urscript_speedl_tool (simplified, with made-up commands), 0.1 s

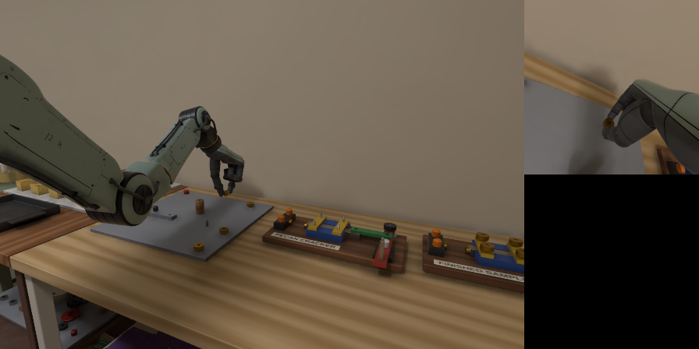R -117 297 982, 0 100 0, 67 0 74, 7, tips 19 38 148, 21 75 150, 8 53 77, -13 50 69. Base. Camera 362, 0 24 97, 100 0 0

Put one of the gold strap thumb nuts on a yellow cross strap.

speedl(in_tool([-0.205, 0.027, -0.098, 0.00, 0.00, 0.00]), a=5)
rq_move(255)
set_thumb([0.000, 0.000, 0.000])
set_index([0.000, 0.000, 0.000])
set_middle([0.000, 0.000, 0.000])
set_ring([0.000, 0.000, 0.000])
set_base([0.000, 0.000, 0.00])
